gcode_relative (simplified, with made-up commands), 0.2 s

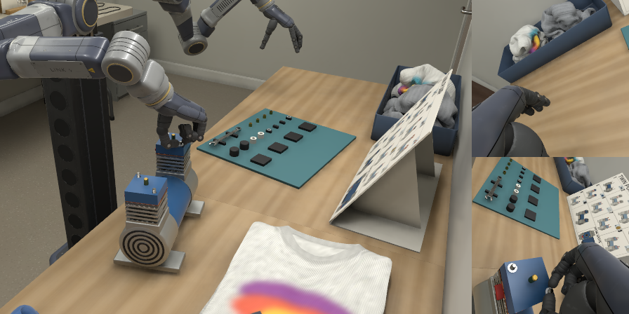R 435 -329 970, 0 0 -100, 50 87 0, 2, tips 17 33 106, 19 56 107, 6 44 68, -10 41 61, -22 40 55. L 374 447 975, 0 0 -100, -97 -26 0, 96, tips 15 12 123, 21 -106 124, 4 -106 125, -13 -107 122, -28 -104 102. Base. Camera 857 -1070 1425, -33 81 -49, 91 40 5

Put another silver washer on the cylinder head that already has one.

T1 G91 G1 X0.0 Y0.0 Z-0.3 A0.0 B0.0 C0.0 S6.5
T1 M100 (thumb) 0.0 -1.3 -0.2
T1 M100 (index) -0.5 1.1 0.1
